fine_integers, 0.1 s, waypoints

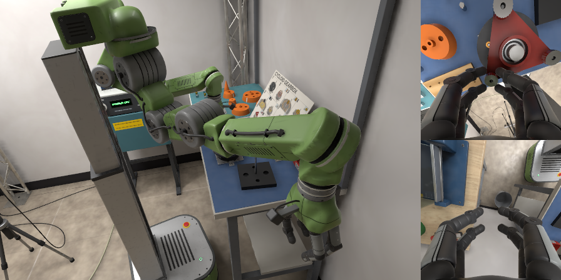R 262 -716 279, 0 0 -100, 0 100 0, 25, tips 18 -20 146, 18 21 146, -18 21 146, -18 -20 147. L 377 14 120, 0 0 -100, -61 -79 0, 15, tips 18 15 147, 18 -15 147, -18 -15 147, -18 15 147. Base. Camera 9 -951 759, 27 79 -56, 92 -38 -11
26163,-71612,27920,-10,-31409,-32,2461,1842,-2007,14621,1842,2055,14640,-1842,2055,14640,-1842,-1983,14656,37662,1385,11977,29705,-10187,-43,1469,1815,1544,14650,1842,-1525,14653,-1842,-1523,14661,-1842,1512,14696,0,0,0

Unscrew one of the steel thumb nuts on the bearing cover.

26093,-71553,27925,-9,-31418,-16,2463,1842,-2028,14629,1842,2068,14613,-1842,2068,14613,-1842,-2001,14615,37699,1335,11912,29916,-9575,-67,174,1815,787,14652,1842,-812,14659,-1842,-812,14670,-1842,637,14707,-29,26,1
